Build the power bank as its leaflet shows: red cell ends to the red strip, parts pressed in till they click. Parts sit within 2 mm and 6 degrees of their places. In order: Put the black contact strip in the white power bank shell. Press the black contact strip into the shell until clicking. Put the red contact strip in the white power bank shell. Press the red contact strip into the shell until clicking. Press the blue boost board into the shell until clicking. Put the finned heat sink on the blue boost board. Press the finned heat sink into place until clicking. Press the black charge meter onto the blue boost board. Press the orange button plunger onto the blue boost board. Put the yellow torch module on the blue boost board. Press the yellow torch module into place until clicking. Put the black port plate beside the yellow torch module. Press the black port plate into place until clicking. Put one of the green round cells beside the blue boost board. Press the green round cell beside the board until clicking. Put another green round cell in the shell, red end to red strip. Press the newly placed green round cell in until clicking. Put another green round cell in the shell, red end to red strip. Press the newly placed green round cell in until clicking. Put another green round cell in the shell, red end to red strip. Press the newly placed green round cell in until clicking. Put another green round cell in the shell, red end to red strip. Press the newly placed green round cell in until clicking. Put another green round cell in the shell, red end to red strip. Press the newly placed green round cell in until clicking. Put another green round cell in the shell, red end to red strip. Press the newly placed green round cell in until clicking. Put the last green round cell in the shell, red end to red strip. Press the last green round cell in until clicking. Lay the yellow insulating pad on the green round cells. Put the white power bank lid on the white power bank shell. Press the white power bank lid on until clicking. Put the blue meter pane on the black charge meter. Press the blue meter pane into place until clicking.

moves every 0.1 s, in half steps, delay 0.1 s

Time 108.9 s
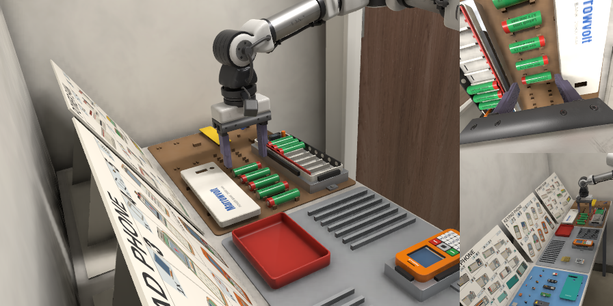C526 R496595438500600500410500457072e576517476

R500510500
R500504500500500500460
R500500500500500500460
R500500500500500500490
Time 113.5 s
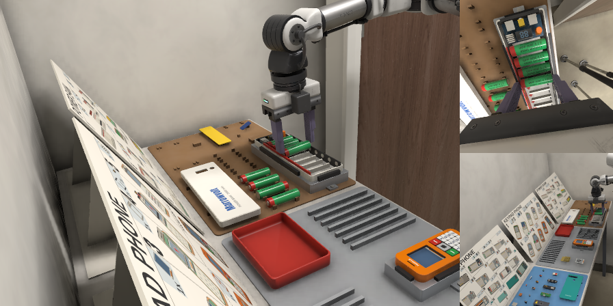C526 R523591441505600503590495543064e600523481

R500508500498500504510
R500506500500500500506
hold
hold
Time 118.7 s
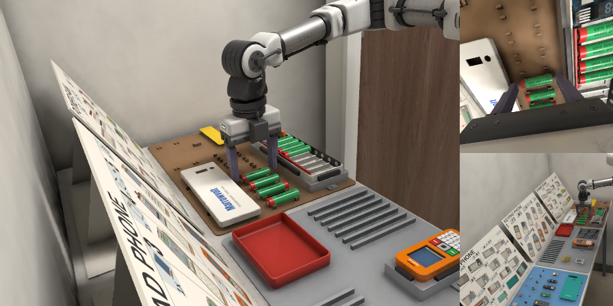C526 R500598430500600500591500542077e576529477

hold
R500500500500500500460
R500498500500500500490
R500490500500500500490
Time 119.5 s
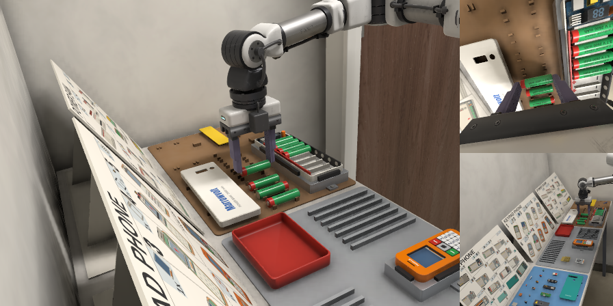C526 R501592431500600500591500543065e577527477

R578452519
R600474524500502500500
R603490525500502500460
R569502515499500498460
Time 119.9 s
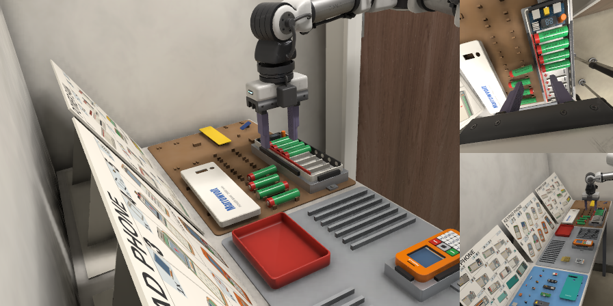C526 R517584434499600501591500542047e591521480

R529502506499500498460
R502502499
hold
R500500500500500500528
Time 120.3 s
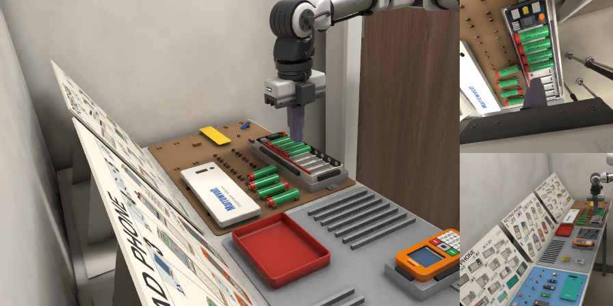C526 R523584436500600500591500542000e601521481

R498500501500506500500
R493500500500516500500
R479500496500540500500
R468500493500566500500
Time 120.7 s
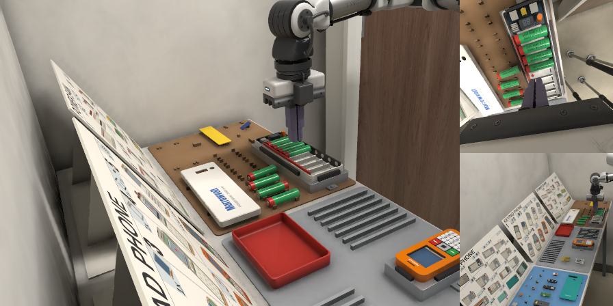C526 R522584436500600500594500535009e600520481

R458500492500590500500
R451500492500602500500
R448500491500608500500
R447502489500610500500
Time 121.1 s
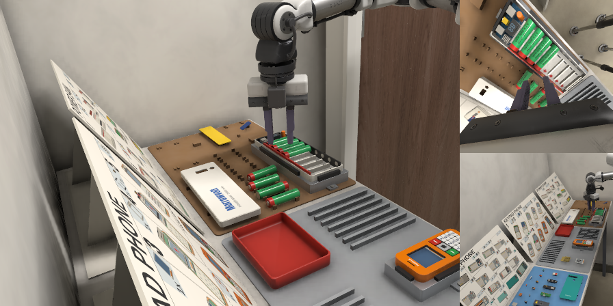C526 R513584434500600500596500473028e592519480

R450504490500606500500e447498489
R454510493502598499500e453504491
R466526494500574500500
R476538495500550500500
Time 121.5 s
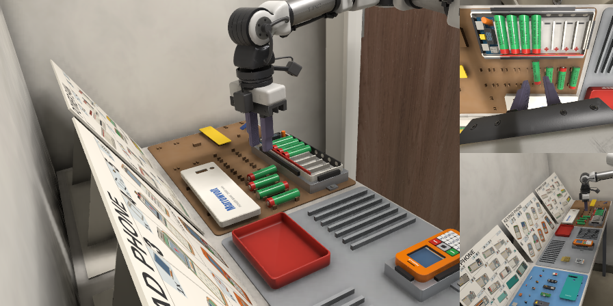C526 R504585432501600501556500417028e582518478

R489534497500524500500
R495522499501508502500
R500510500
hold
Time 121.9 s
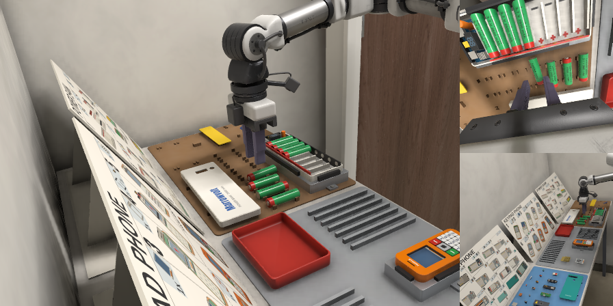C526 R501591432500600501542500409028e578521477

R500500500500500500500
R500500500
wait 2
R502506499500496500497
R502514496500492500500
R502530496500488500500
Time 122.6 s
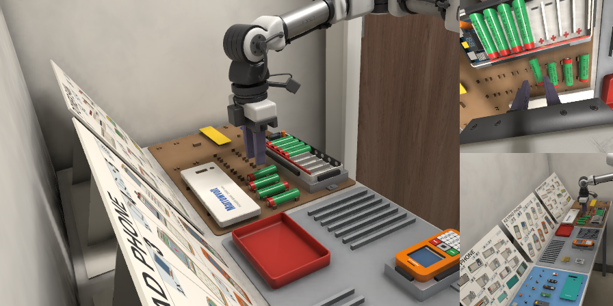C526 R502592432500600501543500410028e578521477

R501542497500490500500
R501540497500494500500
R502526499
R500512500
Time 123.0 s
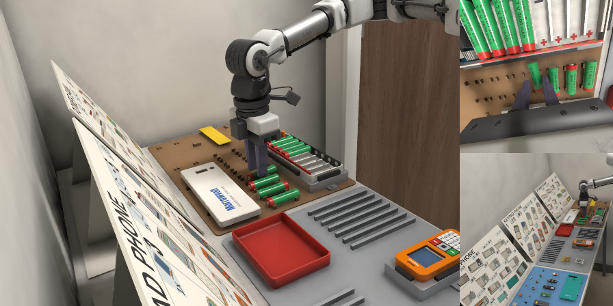C526 R502599431500600501549500413025e577524477

R500504500500500500494
hold
hold
hold
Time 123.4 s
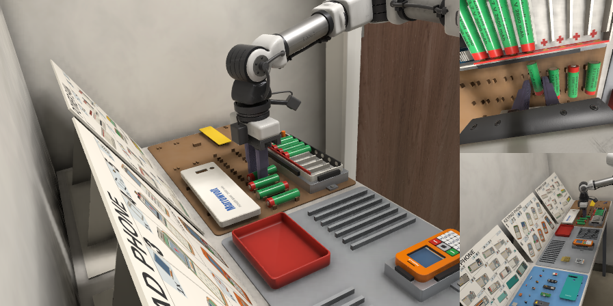C526 R502601431500600501549500413024e577525477

R500500500500500500494
hold
hold
R500496500
R498490501500500500494
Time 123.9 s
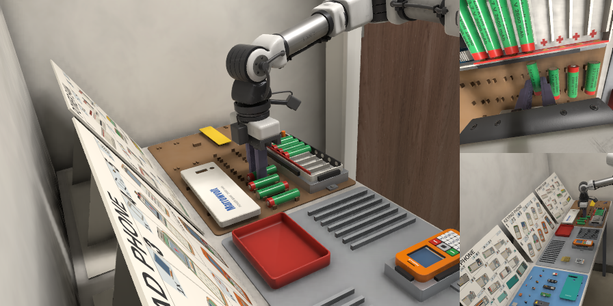C526 R502600431500600501549500413018e577525477

R495486499500502500500
R491488496500506500500
R487492494500508500500
R484498493500510500500
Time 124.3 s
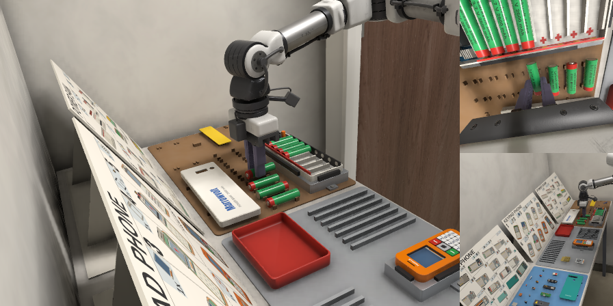C526 R501598431500600501547500412017e576524477

R485502495500508500500
R491508496500506500500
R496510498
R499510498
